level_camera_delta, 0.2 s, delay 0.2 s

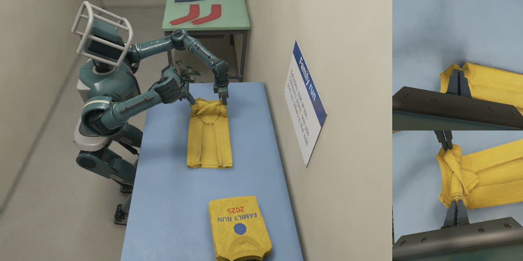R -45 1030 1190, 50 87 1, -1 1 -100, 4. L 116 1032 1184, 13 99 2, -1 2 -100, 2. Base. Camera 1906, -2 72 69, 100 3 0

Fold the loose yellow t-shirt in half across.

R499471470503500501496 L499470470503500500498
